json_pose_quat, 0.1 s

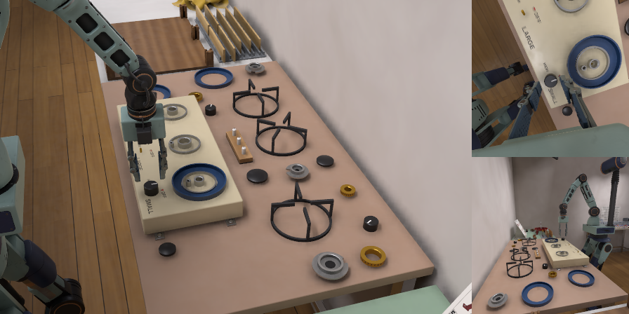R 391 45 126, 2 10 -99, 99 -11 1, 48. Base. Camera 296 -1071 966, 22 78 -59, 96 -27 0
{"arm": {"position": [0.391, 0.045, 0.126], "rotation": [0.032, -0.742, -0.668, -0.041], "gripper": 0.048}, "base": [0.000, 0.000, 0.000]}

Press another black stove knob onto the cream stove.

{"arm": {"position": [0.391, 0.045, 0.143], "rotation": [0.033, -0.742, -0.668, -0.040]}}
